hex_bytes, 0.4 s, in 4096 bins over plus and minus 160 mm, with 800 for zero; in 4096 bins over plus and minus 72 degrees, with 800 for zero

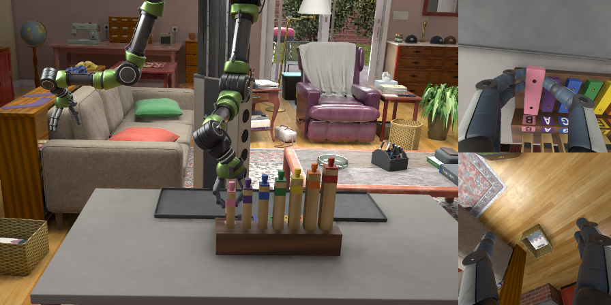R -730 608 2234, 0 100 0, -53 0 -85, 126, tips 0 -75 146, 12 74 147, -12 74 147. L 22 645 1486, 0 100 -1, 100 0 2, 22, tips 0 20 144, 12 -19 146, -12 -20 146. Base. Camera 722, 1 31 95, 100 -3 0

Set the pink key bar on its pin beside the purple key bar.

8058017FD8008008000008008008008008008008008008007697EF826800800800F06800800800800800800800800800800800800
